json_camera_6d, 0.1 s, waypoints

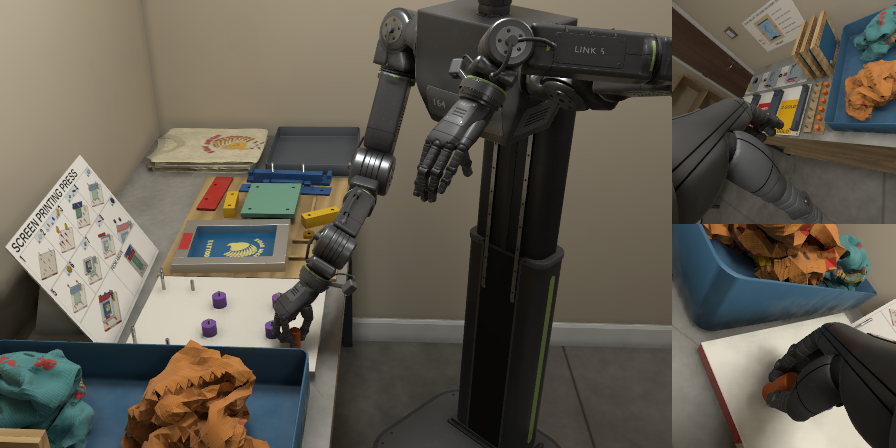R -81 226 1491, 2 88 48, -90 23 -38, 10, tips 10 25 104, 19 44 104, 4 51 104, -9 36 47, -19 35 42. L 155 -62 1077, 2 88 48, 75 -33 57, 81, tips 13 10 103, 18 -89 104, 3 -90 105, -11 -90 102, -24 -88 86. Base. Camera 962, -2 -88 -48
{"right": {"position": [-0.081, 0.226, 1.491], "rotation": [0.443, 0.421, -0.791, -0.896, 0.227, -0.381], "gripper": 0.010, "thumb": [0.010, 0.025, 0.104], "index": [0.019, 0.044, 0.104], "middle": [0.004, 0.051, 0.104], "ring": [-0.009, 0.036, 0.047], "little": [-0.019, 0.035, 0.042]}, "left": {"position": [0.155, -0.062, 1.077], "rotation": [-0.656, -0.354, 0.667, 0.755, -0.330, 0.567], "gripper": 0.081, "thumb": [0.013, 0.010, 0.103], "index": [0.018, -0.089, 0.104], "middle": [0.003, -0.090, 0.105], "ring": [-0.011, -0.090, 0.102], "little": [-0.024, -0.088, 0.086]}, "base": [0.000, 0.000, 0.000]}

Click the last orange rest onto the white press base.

{"right": {"position": [-0.081, 0.234, 1.498], "rotation": [0.439, 0.427, -0.791, -0.898, 0.224, -0.378], "gripper": 0.000, "thumb": [0.019, 0.065, 0.081], "index": [0.015, 0.025, 0.094], "middle": [0.004, 0.033, 0.095], "ring": [-0.009, 0.036, 0.047], "little": [-0.018, 0.034, 0.043]}, "left": {"position": [0.153, -0.061, 1.076], "rotation": [-0.656, -0.353, 0.667, 0.755, -0.331, 0.566], "gripper": 0.081, "thumb": [0.013, 0.010, 0.103], "index": [0.018, -0.089, 0.104], "middle": [0.003, -0.090, 0.105], "ring": [-0.011, -0.090, 0.102], "little": [-0.024, -0.088, 0.086]}, "base": [0.000, 0.000, 0.001]}
